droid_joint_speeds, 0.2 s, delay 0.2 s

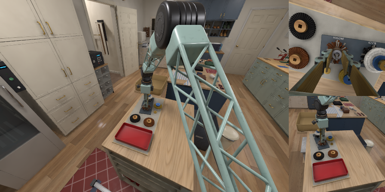R joints -35 47 87 0 46 -66, 751 499 86, 0 0 -100, 98 18 0, 33. Torso joints 154. Camera 61 243 719, 75 30 -59, 37 -93 0

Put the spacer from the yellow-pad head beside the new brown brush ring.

[0.00, -0.11, -0.03, 0.00, 0.14, 0.00, 0.87, 0.000]
